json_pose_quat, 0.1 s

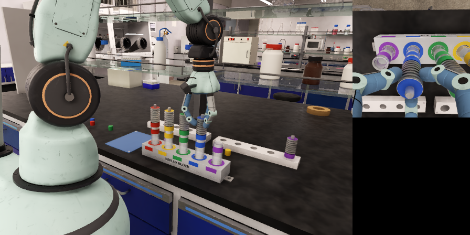R 309 -133 977, 2 -2 -100, 52 85 -1, 25, tips 0 -22 145, 18 10 145, -17 10 145. Base. Camera -284 -437 1205, 79 53 -31, 56 -83 2
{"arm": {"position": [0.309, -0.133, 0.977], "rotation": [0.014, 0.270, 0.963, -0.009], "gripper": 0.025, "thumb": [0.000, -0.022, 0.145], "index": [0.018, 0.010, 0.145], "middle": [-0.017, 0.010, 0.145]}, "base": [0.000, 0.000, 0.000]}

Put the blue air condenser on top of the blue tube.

{"arm": {"position": [0.308, -0.133, 0.976], "gripper": 0.011, "thumb": [0.000, -0.023, 0.145], "index": [0.017, 0.010, 0.145], "middle": [-0.016, 0.010, 0.145]}}
